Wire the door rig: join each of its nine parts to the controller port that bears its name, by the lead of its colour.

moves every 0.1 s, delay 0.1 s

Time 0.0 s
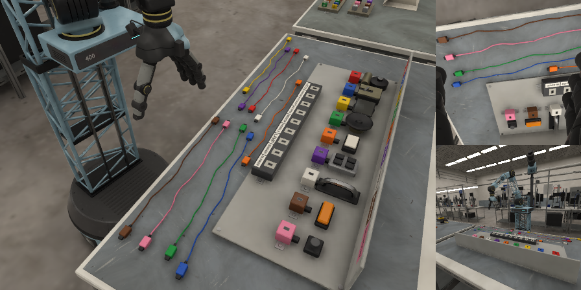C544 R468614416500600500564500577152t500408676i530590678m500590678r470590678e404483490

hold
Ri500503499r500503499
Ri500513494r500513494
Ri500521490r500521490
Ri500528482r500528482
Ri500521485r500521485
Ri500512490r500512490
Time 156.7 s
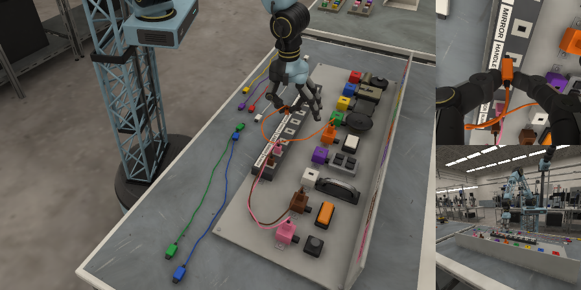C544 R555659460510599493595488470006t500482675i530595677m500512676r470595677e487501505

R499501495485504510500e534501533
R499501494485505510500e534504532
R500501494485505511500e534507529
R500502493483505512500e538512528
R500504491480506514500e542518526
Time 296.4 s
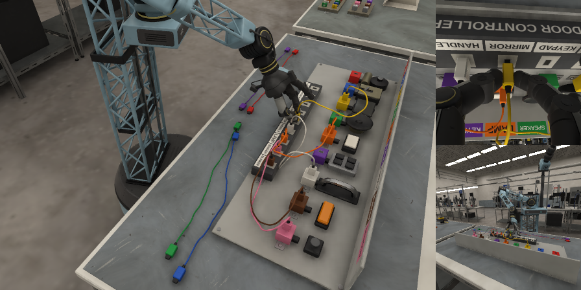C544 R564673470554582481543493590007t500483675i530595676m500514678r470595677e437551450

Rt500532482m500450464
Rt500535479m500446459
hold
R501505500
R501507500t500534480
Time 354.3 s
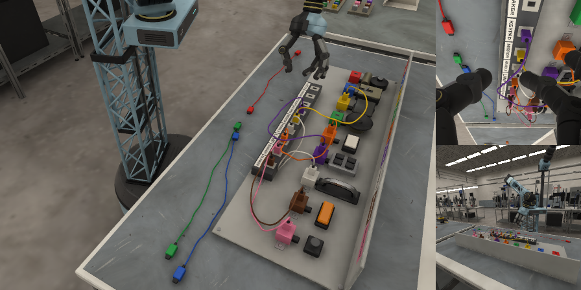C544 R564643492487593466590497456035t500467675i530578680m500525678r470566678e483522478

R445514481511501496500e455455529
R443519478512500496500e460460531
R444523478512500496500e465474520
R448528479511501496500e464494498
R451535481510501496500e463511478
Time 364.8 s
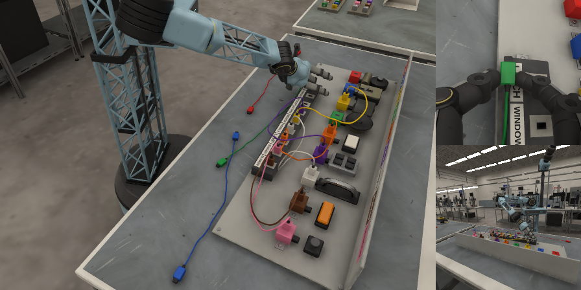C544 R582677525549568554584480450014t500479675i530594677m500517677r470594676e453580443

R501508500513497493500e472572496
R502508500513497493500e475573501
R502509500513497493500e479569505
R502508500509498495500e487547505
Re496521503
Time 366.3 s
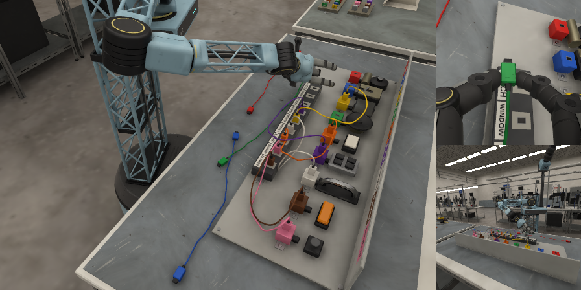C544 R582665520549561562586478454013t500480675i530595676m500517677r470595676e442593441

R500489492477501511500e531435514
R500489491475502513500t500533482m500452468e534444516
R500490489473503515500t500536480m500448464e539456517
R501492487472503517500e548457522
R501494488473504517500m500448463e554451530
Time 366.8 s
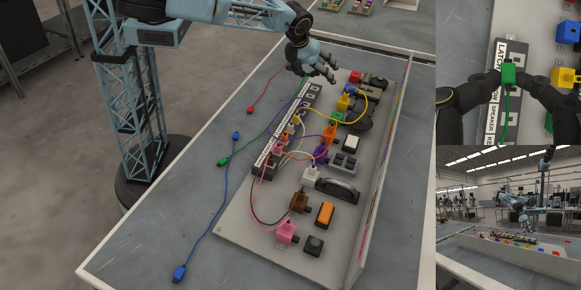C544 R582661516537586534589478461013t500481675i530594677m500517677r470594676e457564447

R501496489474505518500i500501499e558449537
R500498489475505518500e560456541
R501500488476506518500e561467542
R501502488477506518500e560478541
R500503487478507519500e560489540
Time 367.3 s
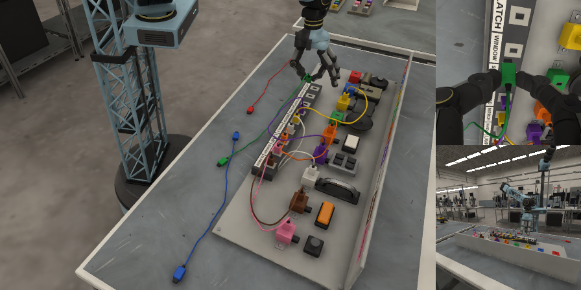C544 R581659508506599486591489461012t500481675i530594676m500517677r470594676e485543464

R499509482482506516500e548501530
R498518475487504512500e533510516
R496523477493502507500e519515504
R497522487t500533482i500499501m500451467e511514499
R499515497499500501500m500451466e506509499
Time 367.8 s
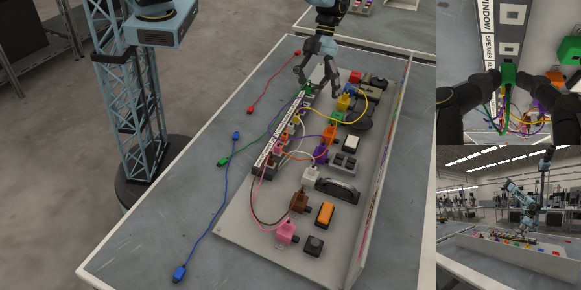C544 R581665497482590461589498454012t500481675i530595676m500517677r470594676e505543476

Rt500530485m500455471r500499500
Rt500525488i500496501m500461477r500496501
Rt500520492i500495502m500468484r500494502
Rt500516494i500497501m500474488r500497501
R500501500499500500500i500501500r500501500
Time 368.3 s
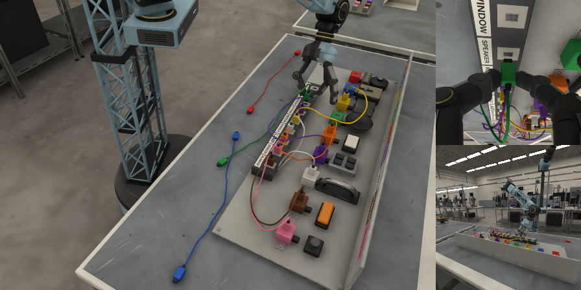C544 R580668496481590460589499454013t500481675i530591678m500517677r470591677e507546476

R500503501497500501500i500503499r500503499
R500504502495500501500
R500504502494500501500i500502499r500503499
R499503501495500500500
R499502501496500500500
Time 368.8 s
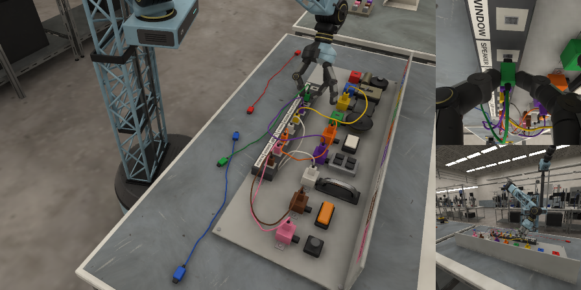C544 R580670496480588456589497454014t500480675i530593677m500517677r470592677e510546478

R499503500
R500504500
R500504500
R500504500
R500504500e501505498
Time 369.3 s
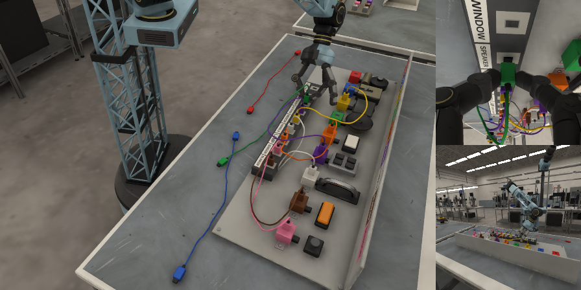C544 R580672496480585452589495455014t500480675i530594677m500517677r470594677e512546480

R500505500i500501500m500473487e501506497
Rt500521491m500467483
Rt500525488m500462478
Rt500529485m500457473
Rt500532483m500453469
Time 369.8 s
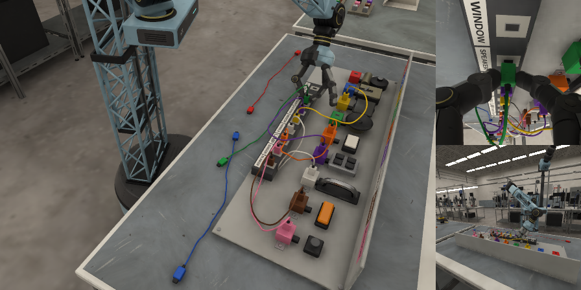C544 R580672497480585452589495455013t500480675i530595677m500517677r470594677e513547479

Rt500535480m500448462
hold
R500504499
R500506499t500534481m500448463
R500508499
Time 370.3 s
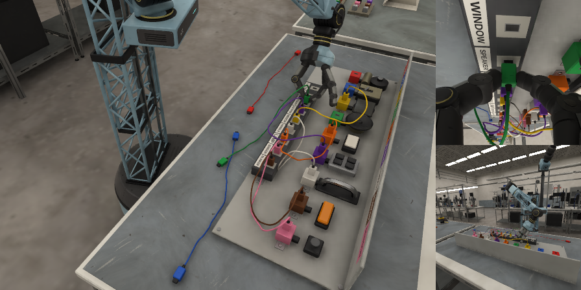C544 R580673497480585452589495455012t500481674i530595677m500517677r470594677e513548479

R500509499
R500510499
R500508499
R499507499
hold
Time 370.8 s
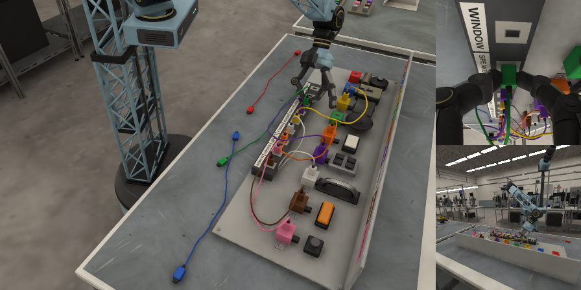C544 R580675497480585452589495455012t500482674i530595677m500517677r470594677e514549479

R500506499
R500503500
R500501500
Rt500535480m500448464
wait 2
Rt500497498i500498499m500489494r500496500
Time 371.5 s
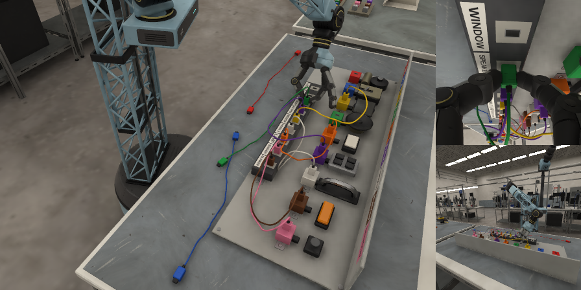C544 R580675497480585452589495455012t500482674i530595677m500517677r470594677e514548480

Rt500479499i500496500m500511499r500494501
Rt500481498i500495501m500509498r500494501
Rt500480497i500492502m500511498r500492502
Rt500493501i500491502m500507501r500492501
Rt500501502i500492501m500501502r500492501
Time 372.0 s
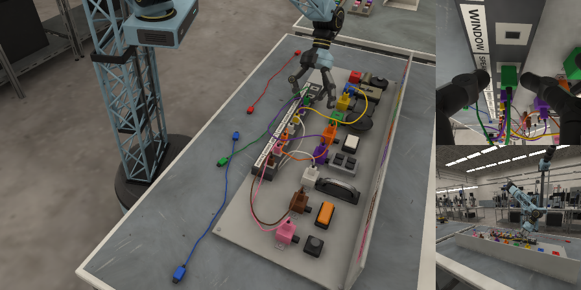C544 R580675497480585452589495455040t500463672i530587678m500526675r470586678e514549480

Rt500506503i500493501m500498503r500493500
Rt500506503i500493500m500496502r500492500
Ri500492500r500492500
Ri500493500r500492500
Ri500492500r500492499
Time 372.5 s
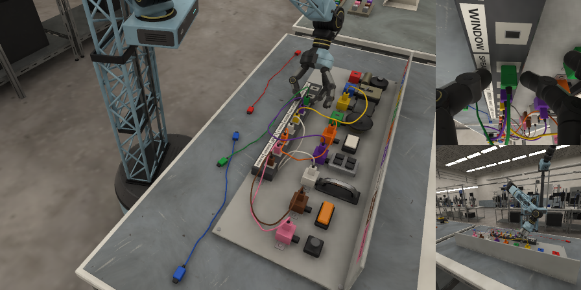C544 R580675497480585452589495455035t500467676i530575679m500525678r470573679e514549480

Ri500493499
R500498500
R501490503e497496500
R503478506e495489503
R506461510500499500500e493479508
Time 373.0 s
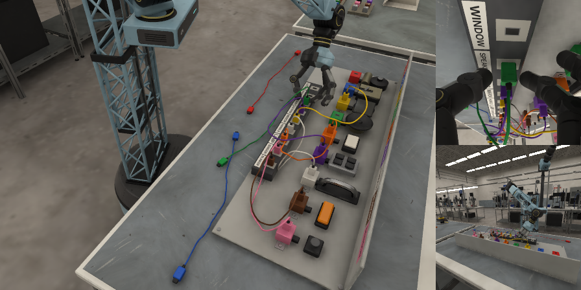C544 R580673497480585452589495455034t500467676i530567678m500525678r470566678e513548480

R508447514501498502500e492471512
R508440517502493505500e490469513
R507440518504486508500e489472512
R501447514507480512500e486477506
R493455508508476515500e482481500
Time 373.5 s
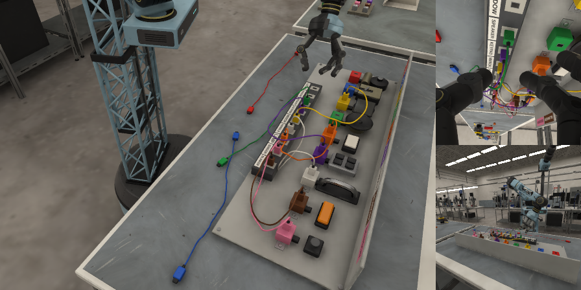C544 R584645505481586453595504468034t500467676i530567678m500525678r470566678e508535485

R481472493509473516500e474488490
R471488480509472515500e467494481
R466499471509473515500e463499475
R466503469509473515500e464502475
R468506470509472515500e464505476
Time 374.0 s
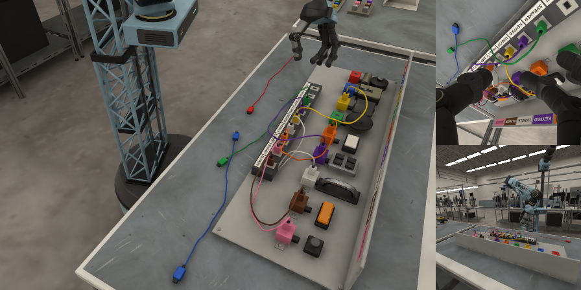C544 R572635498480588457594530517034t500468676i530567678m500525678r470566678e494528479

R468506471509472514500e464505478
R467507470509472514500e463506479
R468507470509472514500e463507480
R468508470509472514500e463508481
R468507470509472513500e462508483
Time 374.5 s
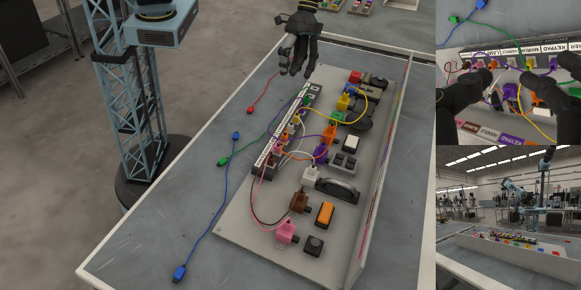C544 R556639483479589461563543565034t500468676i530567678m500525678r470566678e474531467

R468506470509472513500e461508484
R468507470509472513500e461509486
R468507470509472513500e461509487
R468508471510471512500e461509489
R468508471510471512500e461510490
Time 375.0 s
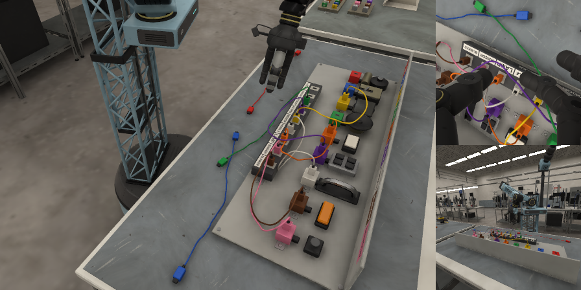C544 R539642467477591465513539591034t500468676i530567678m500525678r470566678e454536459

R469511470509471512500e463512491
R470514471509471511500e465513492
R470517472510471511500e468514493
R470521473510471511500e469516493
R471526473509471510500e471519493
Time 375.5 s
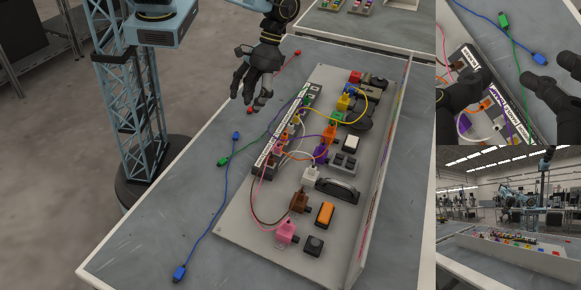C544 R523649452476592469458519589034t500467676i530567678m500525678r470566678e435542455

R471534473509473509500e473523492
R470541473508476508500e475526491
R474544476505483506500e481527491
R479542480502491503500e486525492
R486533486501497501500e491520494
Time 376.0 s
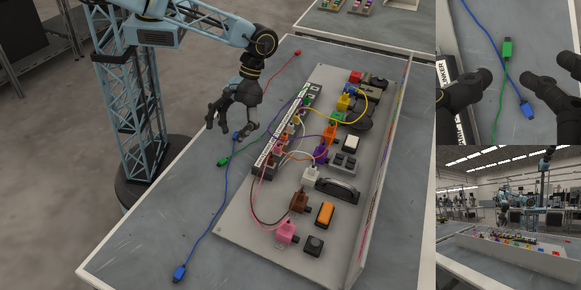C544 R509669439475593472425500566034t500468676i530567678m500525678r470566678e422554450

R491522491500499500500
R495510496
R499503500
hold
hold
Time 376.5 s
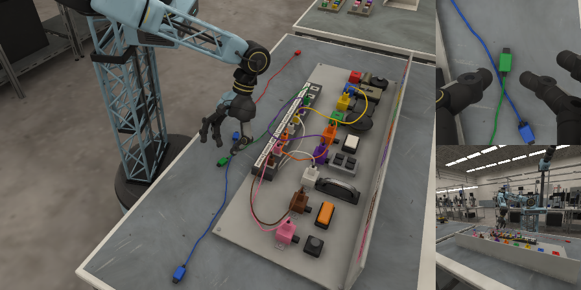C544 R506677436476593472424500565034t500468676i530567678m500525678r470566678e419560449

R500503503502501502500t500502500i500529496m500501500r500529496
R500506505504501504500i500558479m500499500r500558479
R501510505505502506500t500506498i500550481m500494498r500551481
R501512504505502507500t500503500i500532482m500501500r500533482e517512494
R501515503504502505500i500510492e513514494
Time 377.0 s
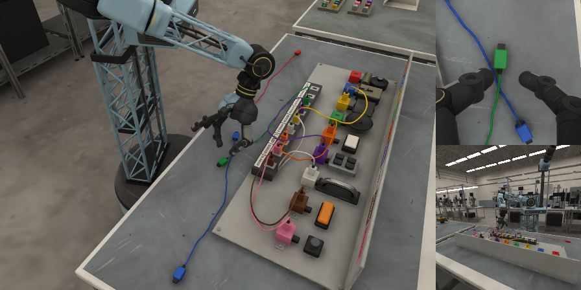C544 R506680437469592477426492566028t500471675i530618662m500522677r470618662e423561447

R500516502r500504497e508512496
R500513501i500501499r500502499e503509497
R500508500
R503503497
R505501495
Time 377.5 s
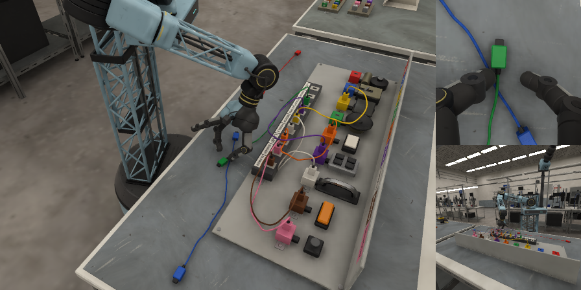C544 R506686438466592480427488567031t500471676i530625657m500525678r470625656e427567445

R507500495
R506500495
R502500496498500498500
R498501496496500496500
R494501496496500495500e486499502
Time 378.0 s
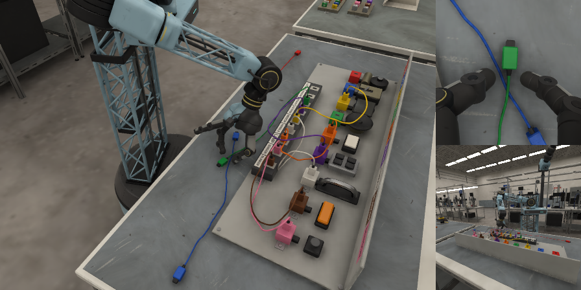C544 R508686435468592479427490567031t500472676i530625657m500525678r470625657e429567445

R493501495496500495500e482500502
R491501495495500495500e482498503
R491502496495499495500e483498503
hold
R498502499499500499500
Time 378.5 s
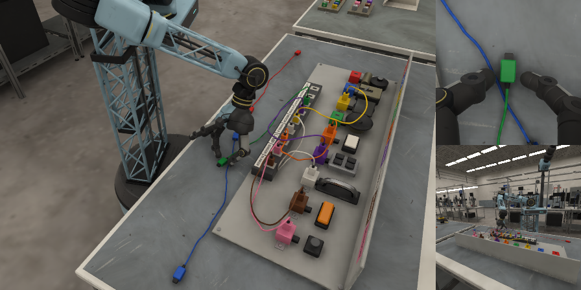C544 R504687433476593471426501567031t500472676i530625657m500525678r470625657e420566446

hold
hold
Rt500502500m500499500
Rt500505500m500496500
hold
Rt500505500m500496500
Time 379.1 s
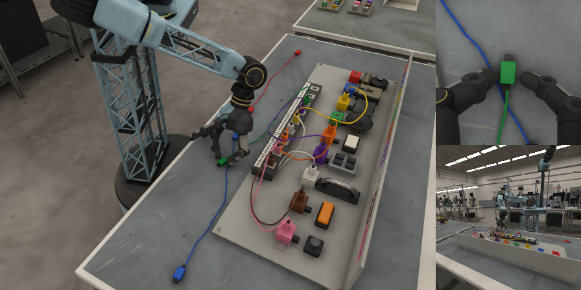C544 R504687433476593471426502567027t500474676i530625657m500524678r470625657e420566446

Rt500505500m500496500
Rt500505500m500496500
Rt500505500m500496500
Rt500505500m500496500
Rt500503499m500497499
Rt500508497i500495504m500489496r500497503
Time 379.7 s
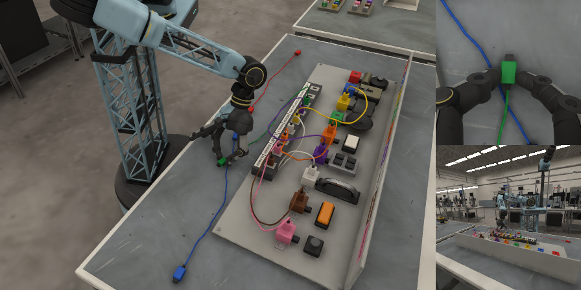C544 R504687433476593471426502567017t500479676i530625657m500519678r470625657e420566447

Rt500513495i500493506m500482493r500493506
Rt500514495i500493506m500480492r500492507
Ri500492506r500492506
Ri500492506r500492506
Ri500492506r500492506
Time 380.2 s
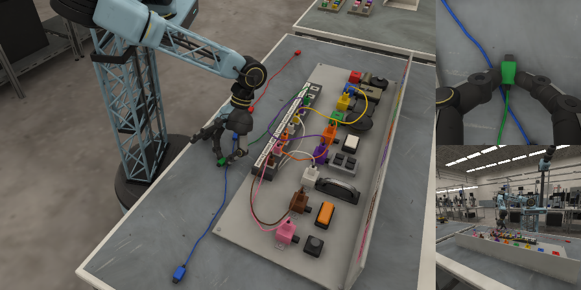C544 R504687433476593471426502567014t500480676i530616664m500517678r470616664e419566447

Ri500492505r500492505
Ri500492505r500492505
Ri500492505
Ri500492505r500492505
Ri500492504r500492505
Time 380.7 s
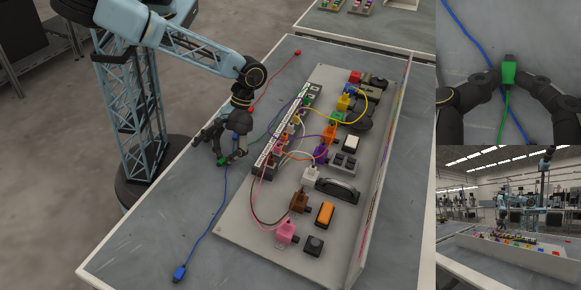C544 R504687433476593471426502567014t500480676i530604672m500517678r470609669e420566447

hold
R500496500
R500486500i500496501
R501471501e494483506
R503454505t500509497i500497501m500487495r500498501e493473510
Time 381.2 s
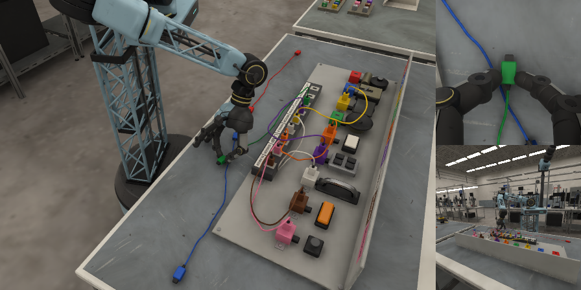C544 R504683433476593471426501567014t500480676i530596676m500518678r470602674e419564447

R506445512501501501500t500508497m500489496e498466512
R512443522501503501500t500509497m500487495r500499500e507464513
R518451532502508502500t500510496m500485494r500499500e518471509
R523463541502516502500t500512495i500501500m500483493r500498501e531480505
R526475545503523503500t500513495m500481492r500497501e541488501
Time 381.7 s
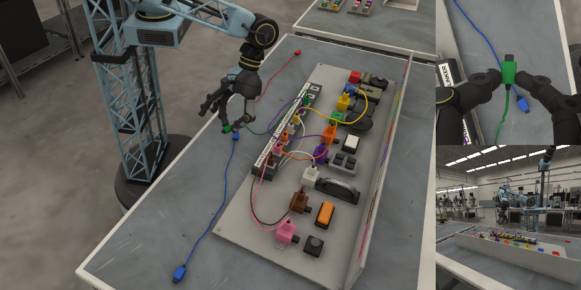C544 R510657443473593474431500573014t500480676i530594676m500518678r470600674e420549453

R524486542504528503500r500497501e540495499
R522493537504531502500e535502497
R519497533503533501500r500497501e528505497
R518498532503533501500e522505498
R518498532504533501500e517504498
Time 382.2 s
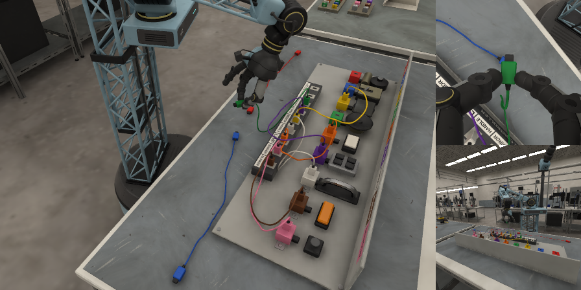C544 R520652463462593496476495597014t500480676i530595676m500518678r470596676e438546452

R517498531504533500500e512503499
R517498531504533500500e507502499
R516498531504533499500e502501500
R516498532504533499500e498500500
R515498532503532499500e494498501
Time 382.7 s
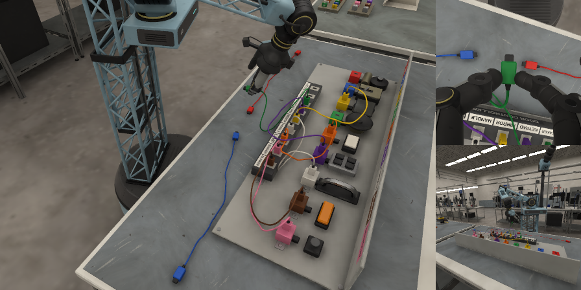C544 R529650480468592522533489594014t500480676i530595676m500518678r470594676e443547452

R515498532503532498500e491496502
R516498532503533497500e488493503
R515498532503533497500e486490504
R515498532503533497500e486487506
R514498533503533497500e486484509
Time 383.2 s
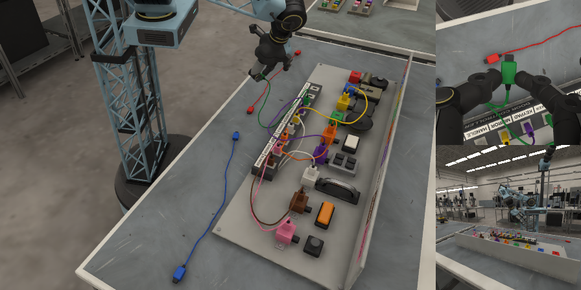C544 R538649497488591539578484561014t500480676i530595676m500518678r470594676e440543454

R514497533502533497500e487479512
R514497533502533496500e490474516
R514497534502533496500e495468520
R514498534502533496500
R514498535502531496500
